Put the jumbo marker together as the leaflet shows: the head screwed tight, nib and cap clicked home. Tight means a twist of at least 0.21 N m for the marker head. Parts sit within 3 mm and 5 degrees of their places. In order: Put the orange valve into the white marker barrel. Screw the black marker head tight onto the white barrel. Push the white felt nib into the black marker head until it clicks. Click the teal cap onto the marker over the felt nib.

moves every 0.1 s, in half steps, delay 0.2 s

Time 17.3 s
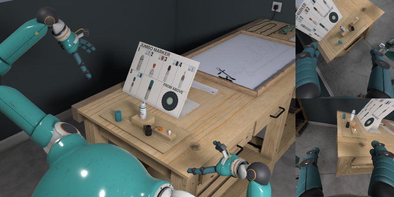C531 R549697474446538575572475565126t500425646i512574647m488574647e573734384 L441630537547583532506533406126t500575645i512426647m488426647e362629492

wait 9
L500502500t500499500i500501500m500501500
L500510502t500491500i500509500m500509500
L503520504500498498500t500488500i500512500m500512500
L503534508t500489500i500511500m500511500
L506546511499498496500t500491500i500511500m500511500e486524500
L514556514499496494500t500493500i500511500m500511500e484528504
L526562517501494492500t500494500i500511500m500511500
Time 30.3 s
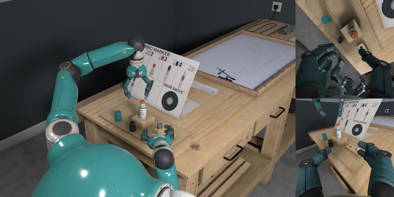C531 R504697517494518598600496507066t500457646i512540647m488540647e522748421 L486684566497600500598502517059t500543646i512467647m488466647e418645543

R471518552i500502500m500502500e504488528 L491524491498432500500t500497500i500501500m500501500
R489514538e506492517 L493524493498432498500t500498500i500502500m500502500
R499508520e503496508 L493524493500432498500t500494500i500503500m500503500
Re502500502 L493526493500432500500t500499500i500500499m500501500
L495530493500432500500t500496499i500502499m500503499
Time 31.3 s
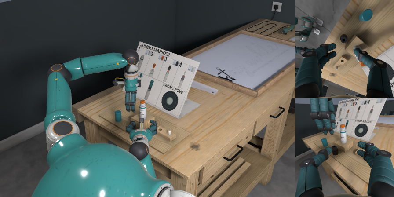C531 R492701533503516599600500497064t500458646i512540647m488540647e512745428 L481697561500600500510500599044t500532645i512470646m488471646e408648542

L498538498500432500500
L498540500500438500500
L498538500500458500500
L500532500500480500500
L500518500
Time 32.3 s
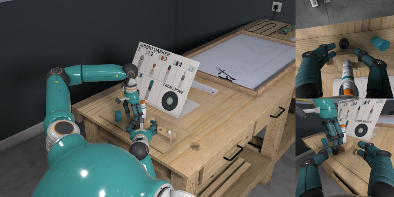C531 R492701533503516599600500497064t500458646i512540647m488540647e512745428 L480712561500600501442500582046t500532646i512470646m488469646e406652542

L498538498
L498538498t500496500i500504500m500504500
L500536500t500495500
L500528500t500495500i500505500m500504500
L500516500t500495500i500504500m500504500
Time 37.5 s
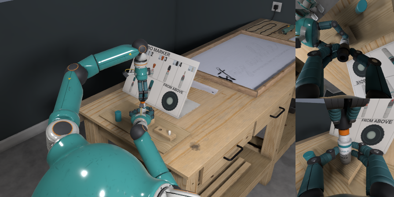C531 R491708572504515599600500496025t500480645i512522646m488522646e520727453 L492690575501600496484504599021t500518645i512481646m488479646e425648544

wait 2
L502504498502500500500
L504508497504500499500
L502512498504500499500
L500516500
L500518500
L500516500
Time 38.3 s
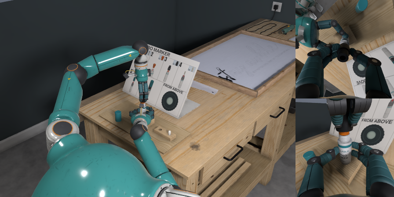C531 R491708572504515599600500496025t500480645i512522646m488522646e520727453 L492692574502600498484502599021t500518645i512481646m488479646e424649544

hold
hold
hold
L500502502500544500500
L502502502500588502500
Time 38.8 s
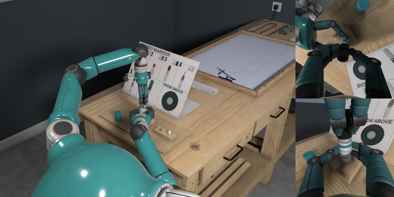C531 R491708572504515599600500496025t500480645i512522646m488522646e520727453 L492695574502600498484502599021t500518645i512481646m488479646e423650544

L504502501500602502500e514498500
L504502499500604500500
L502502500500604500500
L502502500500604502500
L502502500500604502500
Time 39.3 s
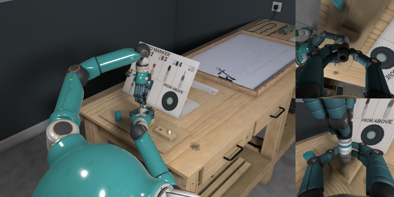C531 R491708572504515599600500496025t500480645i512522646m488522646e520727453 L493695574499600497544503590021t500518645i512481646m488479646e426650544

L502502498500604502500
L502502498500604502500
L502502498500606500500
L500502498500604500500e496500501
L500502498500604502500
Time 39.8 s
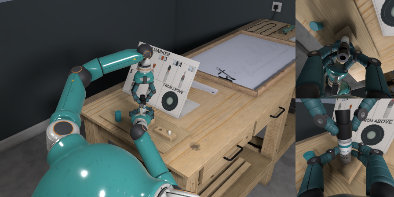C531 R491708572504515599600500496025t500480645i512522646m488522646e520727453 L493695574494600500600506504021t500518645i512481646m488479646e428652545

L500502498500604502500i500521492m500525489
L498502498500604500500
L498502498500604500500
L496502499500604502500e488498500
L498502498500604502500
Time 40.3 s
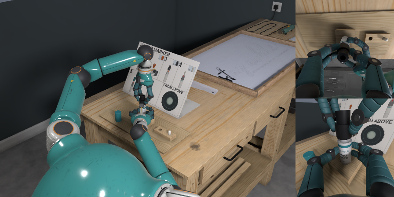C531 R491708572504515599600500496025t500479645i512522646m488522646e520727453 L494695573495600504558506419021t500519645i512481646m488479646e427652545

L498502498500602502500
L496502501500604502500
L496502501498606500500t500480491i500516494m500519492
L496502503498604500500t500493498i500505499m500507498
L496500503500598502500t500501500i500499500m500499500
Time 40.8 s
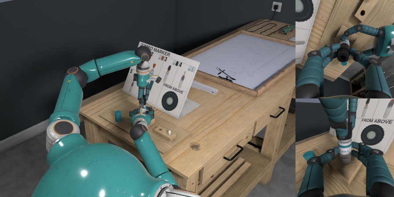C531 R491708572504515599600500496025t500480645i512522646m488522646e520727453 L493695573497600507475506403021t500519645i512481646m488479646e424653545

L498500500500560502500t500502500i500498500m500498500
L500502500500522500500t500503500i500497500m500497500
Lt500503500i500497500m500496500
Lt500506500i500495500m500495500
Li500495500m500498500
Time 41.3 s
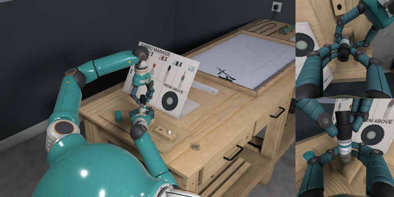C531 R491708572504515599600500496025t500480645i512522646m488522646e520727453 L493695573501600506415504448027t500522645i512478646m488476646e422654545

L500500500500494500500i500497500
L500500500500470500500e500490498
L502500498500442500500
L502498498500414500500
L504500499500396498500
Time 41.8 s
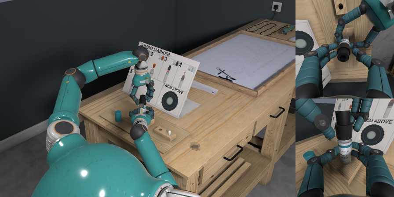C531 R491708572504515599600500496025t500480645i512522646m488522646e520727453 L492696573501600506420504440037t500528645i512473646m488473646e422653545

L504500499500388498500
L502500500500384498500
L502500502500384498500
L502500502500384498500
L502500502500384498500
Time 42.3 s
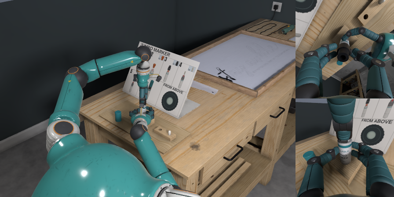C531 R491708572504515599600500496025t500480645i512522646m488522646e520727453 L493695573497600505503506400037t500528645i512473646m488473646e425653545

L503500504500384498500e504492497
L503500504500384498500
L500500502500386498500
L500500502500386498500
L499500504502384498500
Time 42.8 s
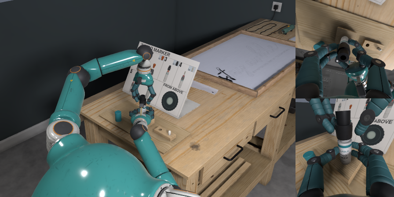C531 R491708572504515599600500496025t500480645i512522646m488522646e520727453 L494695573496600502590505457037t500528645i512473646m488473646e427651545

L498500502502384498500
L498500502502384498500
Rt500526488i500476491 L498500502500384500500e494490497
L496500501500386500500
L496498501502386498500
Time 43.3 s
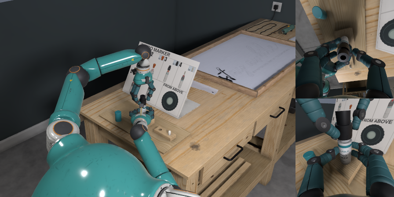C531 R491708572504515599600500496025t500480645i512522646m488522646e520727453 L493695574498600500580501560037t500528645i512473646m488473646e426651545

L496500499502384498500
L498500498500386500500
L498500498500386500500
L500500498500384500500
L497500496500384500500t500496500i500503500m500504500
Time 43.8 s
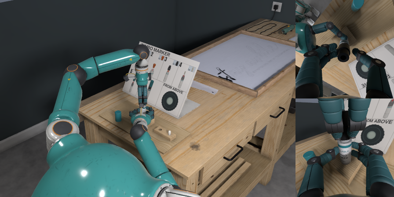C531 R491708572504515599600500496025t500479645i512522646m488522646e520727453 L492695574500600501485499599037t500528645i512473646m488473646e424649544

L499500496500384500500i500504500e497490496
L500500498500388500500t500495500m500505500
L502500498500404500500t500496500i500504500m500505500
L500504498500424500500t500496500i500504500
L500500498500454500500t500496500i500504500m500501500
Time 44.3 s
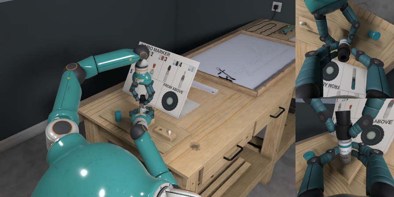C531 R491708572504515599600500496025t500479645i512522646m488522646e520726452 L492695573499600502406499534030t500524645i512477646m488477646e423647544

L500500498500480500500t500501500i500504500m500499500
L500500500500498500500t500495499m500505499
L500500502500516500500t500484494i500511497m500514496
L498500502500556500500t500478491i500514495m500518494
L498500502500596500500i500514494
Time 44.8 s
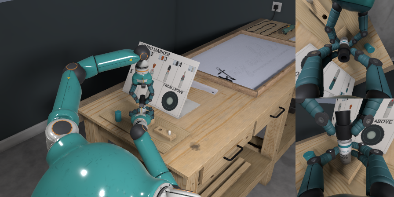C531 R491708572504515599600500496025t500479645i512522646m488522646e520726452 L492695573499600502400499496027t500522646i512480647m488477647e423647544

L498500502500612502500t500479491i500516494m500518494e500502502
L501500504500616502500t500478491i500517494m500520493
L503498504500616502500t500475489i500519493m500522492
L503500504500618502500t500474487i500520492m500523491
L502500502500618500500t500472486i500521491m500525490
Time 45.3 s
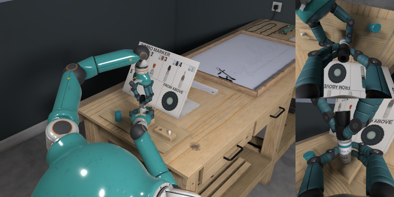C531 R491708572504515599600500496025t500479645i512522646m488522646e520726452 L492696574499600502430498571022t500519645i512481646m488479647e423648544

L502500502500618500500
L502500502500616502500e506498501
L504500501500616502500
L504498499500618502500
L504498499500616500500
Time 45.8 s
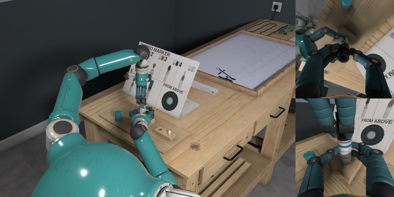C531 R491708572504515599600500496025t500479645i512522646m488522646e520726453 L493696574499600502521499598021t500519645i512481646m488479646e424650544

L502500500500616500500
L502500498500618500500
L503500496500618500500
L501500496500616500500e498500500
L502500498500618502500
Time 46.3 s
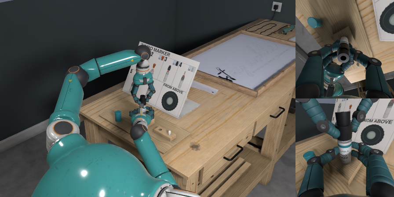C531 R491708572504515599600500496025t500479645i512522646m488522646e520727453 L493696574499600502599501515021t500519645i512481646m488479646e425652545

L500498498500618502500
L499500496500616500500
L497500496500616500500
L498500498500618500500
L498500498500616500500e496500501
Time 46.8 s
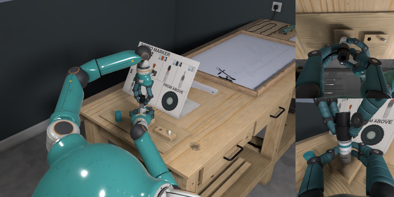C531 R491708572504515599600500496025t500479645i512522646m488522646e520727453 L494696573498600502559502419021t500519645i512481646m488479646e425653545

L498500498500616502500
L496498499500616502500t500479491i500516494m500519493
L496498501498618502500t500493497i500506498m500507498
L496500501498610502500t500501500i500499500m500499500
L498500500500568500500t500502500i500498500m500498500
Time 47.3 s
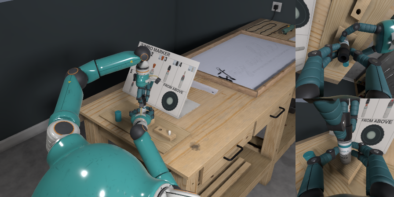C531 R491708572504515599600500496025t500479645i512522646m488522646e520727453 L493696573499600503455502411022t500519645i512481646m488479647e424654545

L500500500500526500500t500503500i500497500m500497500
L500500500t500503500i500496500m500496500
Lt500505500i500495500m500495500
Lm500497500
L500500500500494500500m500499500
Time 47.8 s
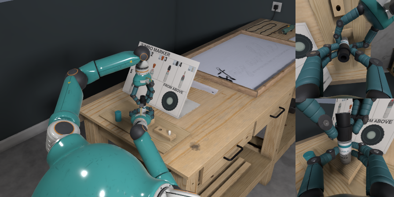C531 R491708572504515599600500496025t500479645i512522646m488522646e520727453 L493696573499600502416500446029t500523645i512478646m488476647e424655545

L500500500500470500500e498494498
L502500500500442500500t500501500
L502500500500414498500
L504500499500394498500
L502500500500386500500
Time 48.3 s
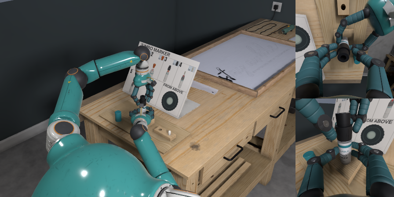C531 R491708572504515599600500496025t500479645i512522646m488522646e520727453 L493696573499600502430501429036t500527645i512474646m488473647e424654545

L502500500500386500500
L504500501500384498500e500492498
L504500501502386498500
L503500504502386500500
L501500504500384500500
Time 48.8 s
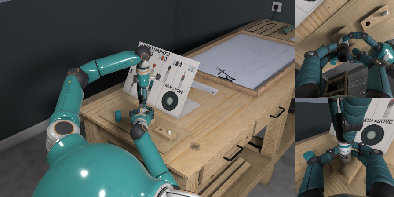C531 R491708572504515599600500496025t500479645i512522646m488522646e520727453 L493696573499600502526502404037t500528645i512474646m488473647e425653545

L501500504500386498500
L500500502500386498500
L498500502500386498500e498488498
L498500502500384500500
L498498502500384500500
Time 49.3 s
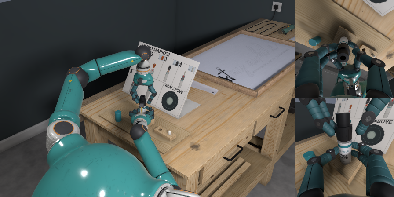C531 R491708572504515599600500496025t500479645i512522646m488522646e520727453 L494696574499600502597501478037t500528645i512474646m488473647e425652545

L498500502500386500500
Rt500526489i500476490m500476491 L496500503502386498500
L496500501502386498500
L496500501500384500500
L498500498500386500500
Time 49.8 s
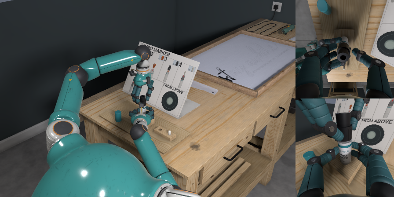C531 R491708572504515599600500496025t500479645i512522646m488522646e520727453 L493696574499600502565499576037t500528645i512474646m488473647e425650545

L498500498500384498500
L498500498500386498500
L497500496500386498500e496490499
L499500496500384500500t500496500i500504500m500505500
L500500498500384498500i500505500
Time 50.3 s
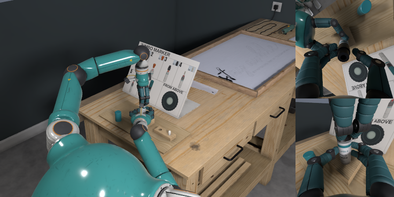C531 R491708572504515599600500496025t500479645i512521646m488521646e520727453 L492696574499600502474497596037t500528645i512474646m488473647e424650544

L500502498500390498500t500496500m500505500
L500500498500404498500t500496500i500505500m500506500
L500500498500424500500t500496500i500505500m500506500
L500500498500454500500t500496500m500501499
L500500498500480500500t500501500i500501500m500500499
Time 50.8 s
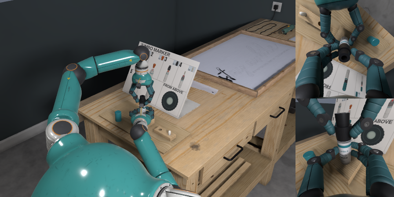C531 R491708572504515599600500496025t500479645i512521646m488521646e520726452 L492696573499600502402499517028t500523645i512479646m488478647e423648544

L500500500498500500500t500489497i500507498m500510497
L500500500498518500500t500480491i500515494m500519493
Re500502500 L498500502500556500500t500479491i500515494e498496498
L498500502500594500500t500479491i500515494m500518494
L501498504500614500500t500480492
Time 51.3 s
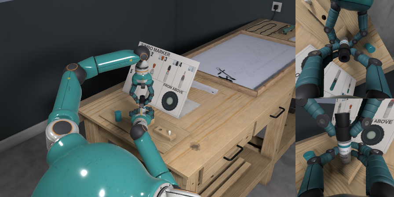C531 R491708572504515599600500496025t500479645i512521646m488521646e520726452 L492696573499600502400499499023t500521645i512481646m488480647e423648544

L501500504500618502500t500479491i500516494m500519493
L501500504500616502500t500476489i500518493m500521492
L503500504500616500500t500474487i500520492m500523491
L502500502500616500500t500472486i500521491m500524490
L502500502500618502500e502500500
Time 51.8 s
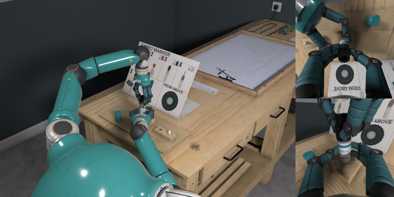C531 R491708572504515599600500496025t500478645i512521646m488521646e520726453 L492696574499600502447498585021t500520645i512482646m488480647e424649544

L504500501500618502500
L506498501500618500500
L504498499500616500500
L504500499502616500500
L504500497502616500500
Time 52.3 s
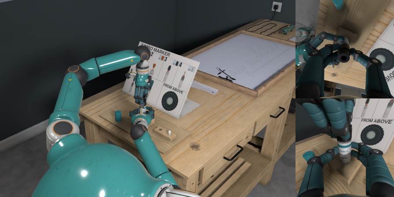C531 R491708572504515599600500496025t500479645i512521646m488521646e520727453 L493697574498600501542499591021t500519645i512482646m488480646e425651545

L504500497500618500500e500500500
L504500497500618500500
L504498497500616500500
L501500496500616502500
L501500496500618500500
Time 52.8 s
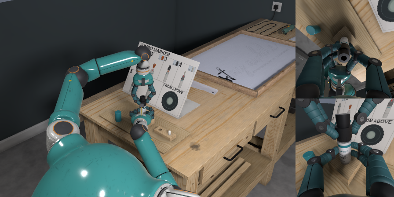C531 R491708572504515599600500496025t500479645i512521646m488521646e520727453 L493697574499600502600501493021t500519645i512482646m488480647e425652545

L501500496500618500500
L499498496500616500500e498498500
L497500496498616502500
L497500496498618502500
L497500496498616500500
